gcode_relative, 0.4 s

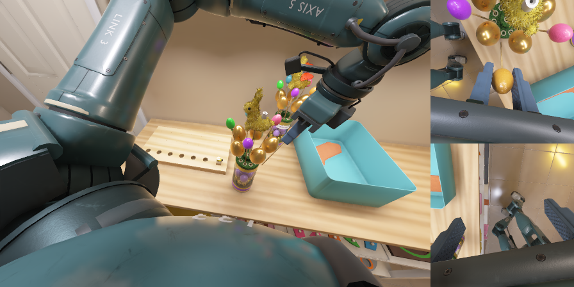R 409 -378 484, -1 0 -100, -70 -72 1, 110. L 406 56 366, 5 24 -97, 99 -17 1, 25. Base. Head 37 46. Camera 94 48 599, 56 42 -72, 60 -80 0

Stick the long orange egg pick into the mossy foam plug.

T2 G91 G1 X3.5 Y17.8 Z-2.8 A0.5 B-0.7 C0.0 S21.2
